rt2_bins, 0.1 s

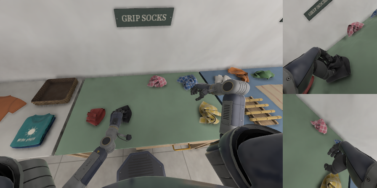R 439 -412 983, 0 0 -100, 100 9 0, 33, tips 15 23 124, 21 71 125, 4 71 125, -12 71 122, -28 74 109. L 425 96 841, 57 -11 -82, -80 15 -58, 28, tips 15 -25 124, 21 -68 125, 4 -68 125, -13 -67 122, -28 -69 110. Base. Camera 107 -10 1492, 61 -7 -79, -12 -99 0

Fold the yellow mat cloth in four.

0 128 128 128 128 128 128 167 128 128 128 128 128 128 128 128 128 128 128 128 128 128 128 127 128 128 128 128 128 192 128 125 127 128 128 129 128 128 128 128 130 128 129 130 128 128 128 128
